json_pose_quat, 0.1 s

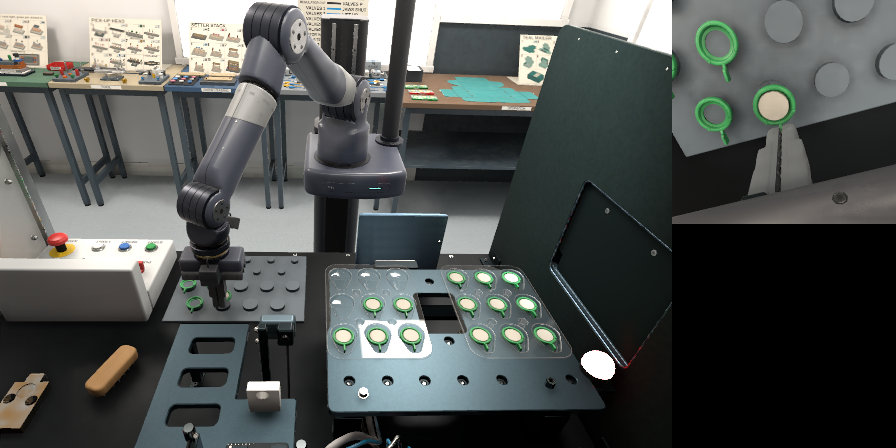R 543 -262 54, 0 0 -100, -2 100 0, 1. Base. Camera 1140 -66 646, -83 4 -56, 3 100 4
{"arm": {"position": [0.543, -0.262, 0.054], "rotation": [0.001, -0.009, 1.000, -0.001], "gripper": 0.001}, "base": [0.000, 0.000, 0.000]}

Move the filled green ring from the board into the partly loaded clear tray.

{"arm": {"position": [0.554, -0.239, 0.094], "gripper": 0.000}}
